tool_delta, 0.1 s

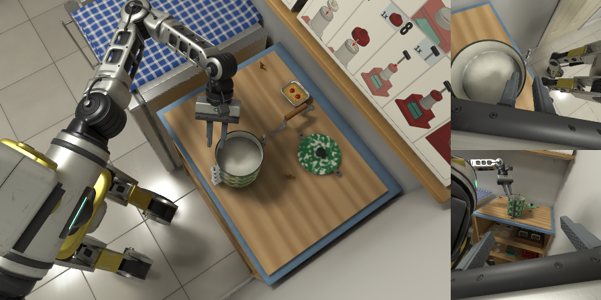R -362 742 -168, 72 14 68, 68 -37 -63, 110. L -27 865 314, -7 76 -65, -99 1 12, 24. Base. Camera 1055, 0 95 32, 100 0 0

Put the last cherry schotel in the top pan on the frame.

L498497496501500499500 B500500500
